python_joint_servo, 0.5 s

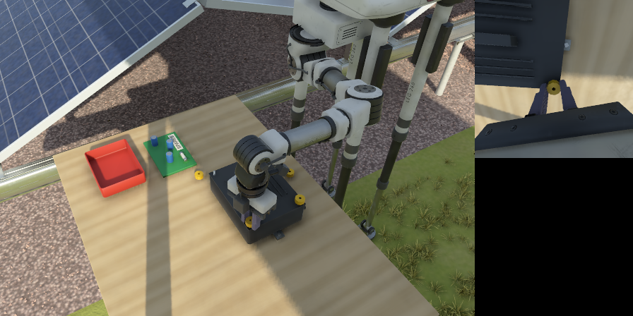R joints -80 104 87 77 77 96 -14, 693 384 86, 0 0 -100, -27 96 0, 24. Torso joints 557. Base. Camera 1036 902 914, -36 -61 -70, -86 51 0
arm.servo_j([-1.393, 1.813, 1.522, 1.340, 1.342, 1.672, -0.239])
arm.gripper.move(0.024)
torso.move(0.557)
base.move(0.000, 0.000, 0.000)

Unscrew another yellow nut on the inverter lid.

arm.servo_j([-1.399, 1.866, 1.587, 1.352, 1.280, 1.616, -1.440])
arm.gripper.move(0.015)
torso.move(0.558)
